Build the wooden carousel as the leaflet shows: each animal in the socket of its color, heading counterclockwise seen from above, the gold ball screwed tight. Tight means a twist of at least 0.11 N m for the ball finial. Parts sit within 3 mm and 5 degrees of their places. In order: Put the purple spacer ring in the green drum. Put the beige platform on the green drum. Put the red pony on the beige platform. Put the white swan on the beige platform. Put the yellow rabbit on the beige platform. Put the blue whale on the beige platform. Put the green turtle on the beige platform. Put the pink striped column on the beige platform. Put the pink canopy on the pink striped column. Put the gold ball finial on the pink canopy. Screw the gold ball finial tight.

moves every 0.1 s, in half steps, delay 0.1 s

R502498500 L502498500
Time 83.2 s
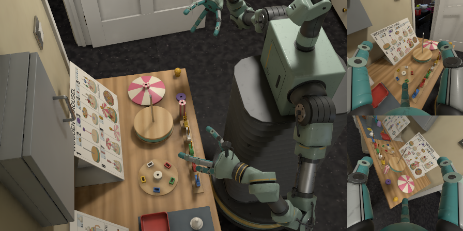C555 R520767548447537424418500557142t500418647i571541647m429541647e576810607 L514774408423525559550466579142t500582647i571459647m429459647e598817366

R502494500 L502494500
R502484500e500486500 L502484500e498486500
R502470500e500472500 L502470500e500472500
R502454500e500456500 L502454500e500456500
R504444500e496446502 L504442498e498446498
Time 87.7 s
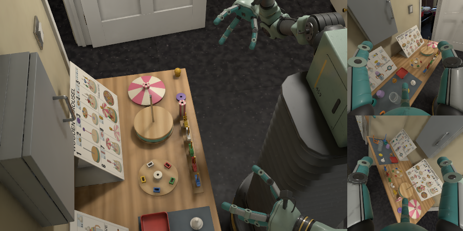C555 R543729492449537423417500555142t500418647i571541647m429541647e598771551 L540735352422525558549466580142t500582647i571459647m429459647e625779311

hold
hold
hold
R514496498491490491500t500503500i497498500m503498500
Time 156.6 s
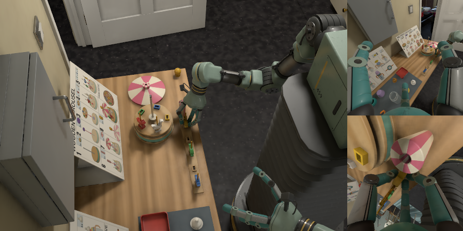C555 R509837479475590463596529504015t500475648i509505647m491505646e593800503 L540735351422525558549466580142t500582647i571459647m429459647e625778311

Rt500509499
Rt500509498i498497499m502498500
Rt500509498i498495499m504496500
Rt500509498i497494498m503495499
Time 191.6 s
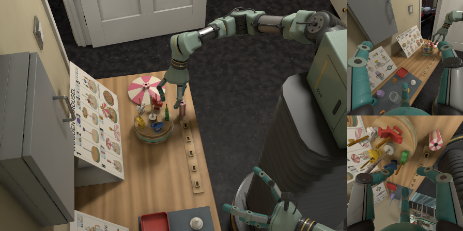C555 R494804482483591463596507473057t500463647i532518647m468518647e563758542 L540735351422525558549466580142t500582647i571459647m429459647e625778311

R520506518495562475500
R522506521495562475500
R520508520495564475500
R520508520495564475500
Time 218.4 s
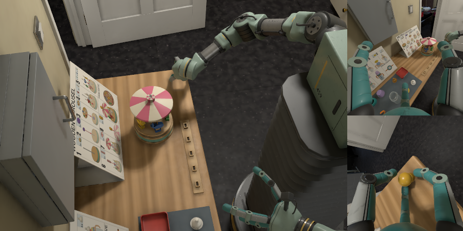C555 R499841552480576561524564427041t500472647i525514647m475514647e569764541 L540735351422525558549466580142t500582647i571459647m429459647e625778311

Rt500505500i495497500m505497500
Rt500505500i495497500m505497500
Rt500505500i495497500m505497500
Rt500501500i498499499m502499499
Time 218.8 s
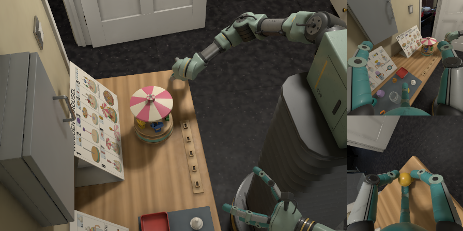C555 R499841552480576561524564427029t500478647i519511647m480512647e569764541 L540735351422525558549466580142t500582647i571459647m429459647e625778311

Rt500507497i490494495m510494495
Rt500514493i482490490m518490490
Rt500518491i478487487m522487487
hold
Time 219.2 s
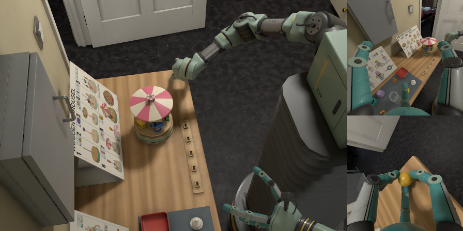C555 R499841552480576561524564427026t500479647i518510647m481511647e569764541 L540735351422525558549466580142t500582647i571459647m429459647e625778311

hold
R499466488500494500500
R495436475500488500500
R485412450500474500500
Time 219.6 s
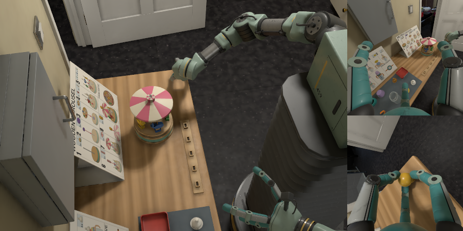C555 R499840551479577561525564428025t500480646i518510647m482511646e569764542 L540735351422525558549466580142t500582647i571459647m429459647e625778311

R478408429500464500500
R473406415500456500500
R472404410500454500500
R472404412500452500500
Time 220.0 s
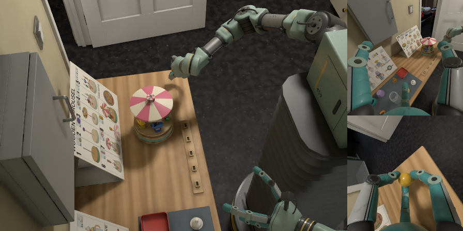C555 R495825540468577556538564433025t500480646i518510647m482511646e569759546 L540735351422525558549466580142t500582647i571459647m429459647e625778311

R472406410500452500500
R472406410500452500500
R472406410500452500500
R472406412500452500500
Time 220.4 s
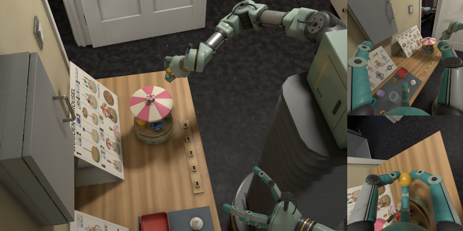C555 R489809524454577545555564447025t500480646i518510647m482511646e566754547 L540735351422525558549466580142t500582647i571459647m429459647e625778311

R472410412500452500500
R473416415500452500500
R473422417500454500500
R473430415498456500500
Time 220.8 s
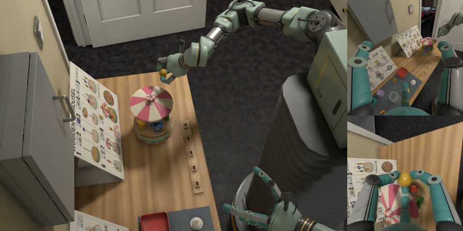C555 R484793509443577530568564465025t500480646i518510647m482511646e562749546 L540735351422525558549466580142t500582647i571459647m429459647e625778311

R470440410498458500500
R468456404498458500500
R467472402500460500500
R472484412500466500500
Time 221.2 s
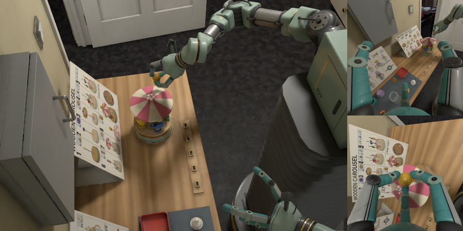C555 R478783493438577514575564484025t500480646i518510647m482511646e555747542 L540735351422525558549466580142t500582647i571459647m429459647e625778311

R478492429500474502500
R489496458500484502500
R496496481
Ri479487487m520487489
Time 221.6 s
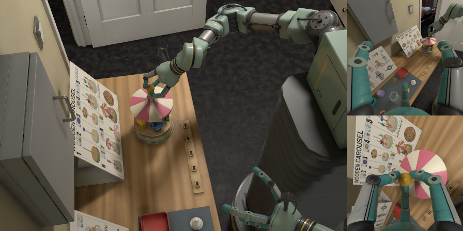C555 R473782479436577503577564497025t500480646i518510647m482511646e550748535 L540735351422525558549466580142t500582647i571459647m429459647e625778311

hold
hold
R502498502
R502502502
R502506502502500502500
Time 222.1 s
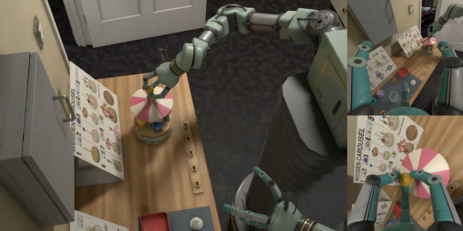C555 R473781479436577502577564498025t500480646i517510646m482511646e550748535 L540735351422525558549466580142t500582647i571459647m429459647e625778311

R502508502
R504510502502500502500
R504510502
R504510502
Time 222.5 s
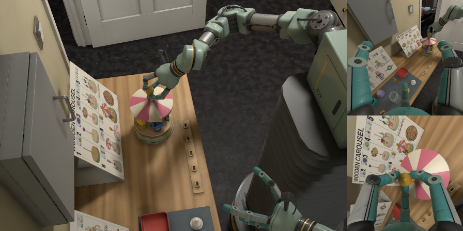C555 R473783479435576503576565498025t500480646i517510646m482511646e550749535 L540735351422525558549466580142t500582647i571459647m429459647e625778311

R502510502
R502508500
hold
R502500500
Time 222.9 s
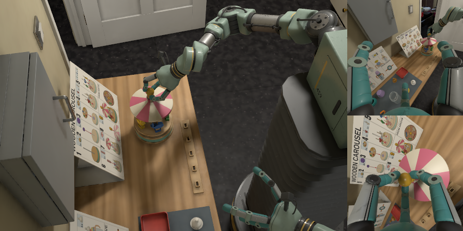C555 R473785479435576503576565498025t500480646i518510646m482511646e551750535 L540735351422525558549466580142t500582647i571459647m429459647e625778311

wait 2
Rt500513494i484490491m515490492
Rt500504498i494496498m505497498
Rt500499500i501500500m499500500
Rt500498500i502501500m498501500
Rt500498500i502502500m497502500
Rt500497500i503502500m497502500
Rt500496500i504503500m497502500
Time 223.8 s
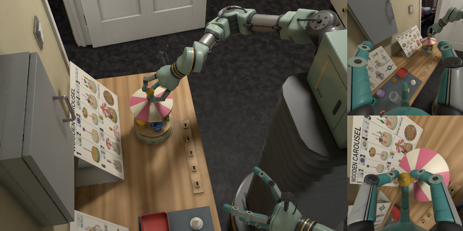C555 R473786479435576503576565498031t500476647i520511647m480511646e551750535 L540735351422525558549466580142t500582647i571459647m429459647e625778311

hold
hold
hold
hold
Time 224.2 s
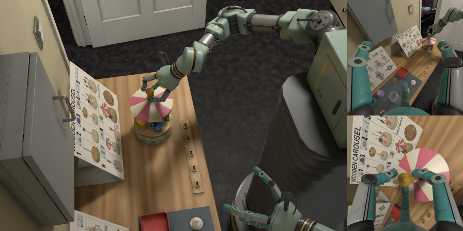C555 R473786479435576503576565498039t500472647i524514647m477513646e551750535 L540735351422525558549466580142t500582647i571459647m429459647e625778311

hold
R502498500502498498500
R502496500505494492500
R500496500509486487500
R500494500515476475500
R498496500520468468500
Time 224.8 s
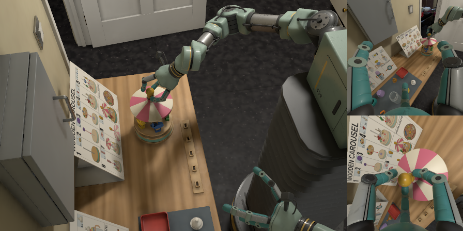C555 R473786479439579503579561505039t500472647i524514647m477513646e550749535 L540735351422525558549466580142t500582647i571459647m429459647e625778311

R498492500522462462500
R498494500523458460500
R498494500519456460500
R498494502517456460500
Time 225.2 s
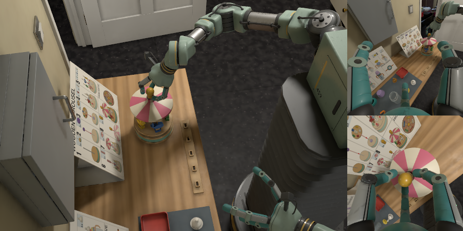C555 R473786479457590502586540530039t500472647i524514647m477513646e545743531 L540735351422525558549466580142t500582647i571459647m429459647e625778311

R498494502513456459500
R498494502510456461500
R496496500506454460500
R498496500506454462500
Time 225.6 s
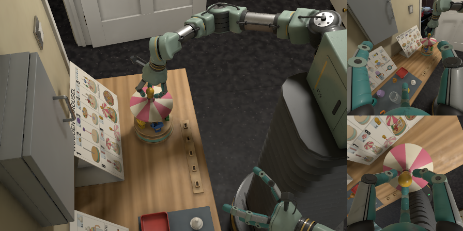C555 R473785479480598501582516555039t500472647i524514647m477513646e539737525 L540735351422525558549466580142t500582647i571459647m429459647e625778311

R498496502504460468500
R500496502501470476500
R500496502500482486500
hold
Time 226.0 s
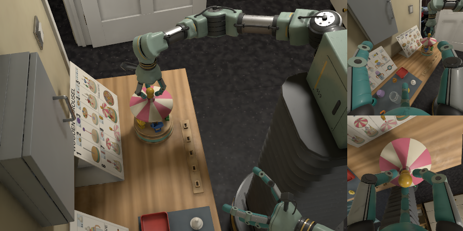C555 R472785479499600500569501573039t500472647i524514647m477513646e534734517 L540735351422525558549466580142t500582647i571459647m429459647e626778311

hold
hold
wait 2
R504494500500502500500t500505500i495497500m504498500
R504492500500504500500
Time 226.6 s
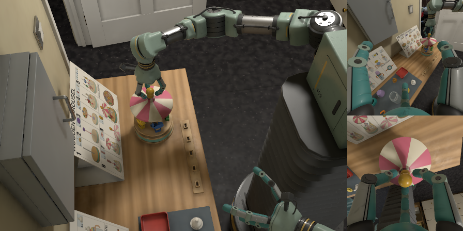C555 R472785479500600500567500574039t500473647i524513647m477513646e533733515 L540735351422525558549466580142t500582647i571459647m429459647e626778311

R504492500500506500500t500505500i495497500m504498500
R504494502500514500500t500505500i495497500m504498500
R504496500500550500500t500505500i499500500m504498500
R504498500500592500500t500503498i494497497m504497498
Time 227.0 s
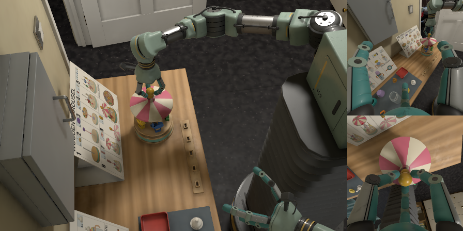C555 R473785479500600500571500570028t500478647i520510648m480512647e533733515 L540735351422525558549466580142t500582647i571459647m429459647e626778311

R504498500500624500500t500509495i486493492m512492493
R504498502500638500500t500515492i478488488m519488489
R502496502500640500500t500517492i478488487m520488488
R502494500500640500500m519489489
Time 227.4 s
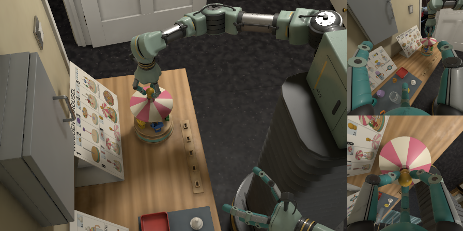C555 R473785479500600500600500506024t500480646i518509646m482510646e533731516 L540735351422525558549466580142t500582647i571459647m429459647e626778311

R502494500500640500500i479489488
R502494500500640500500
R502494500500640500500
R502494500500640500500
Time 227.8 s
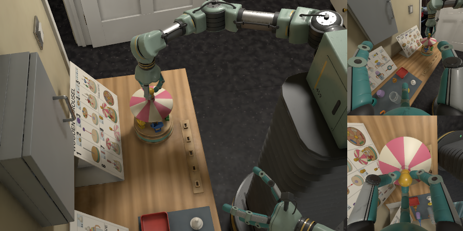C555 R473785479500600500572500430024t500480646i518510646m483510646e533727517 L540735351422525558549466580142t500582647i571459647m429459647e626778311

R502494500500640500500
R504494500500640500500
R502494500500640500500
R502494500500640500500
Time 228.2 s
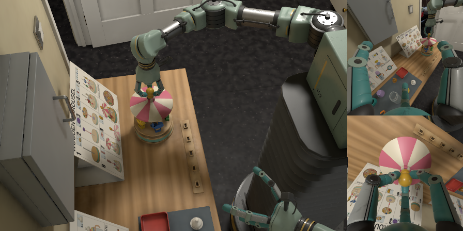C555 R473785479500600500496500400024t500480646i518510646m482510646e532724518 L540735351422525558549466580142t500582647i571459647m429459647e626778311

R502494500500640500500
R502494500500640500500
R502494500500640500500
R502494500500640500500
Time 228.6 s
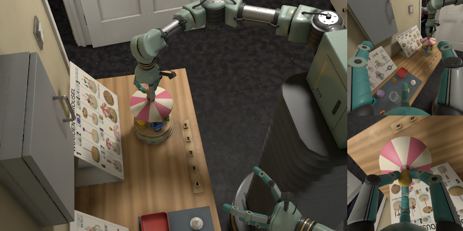C555 R473785479500600500423500436024t500480646i518509646m483510646e532720518 L540735351422525558549466580142t500582647i571459647m429459647e626778311

R502494500500640500500
R502496500500638500500e497470492
R502494500500638502500
R502494500500640502500
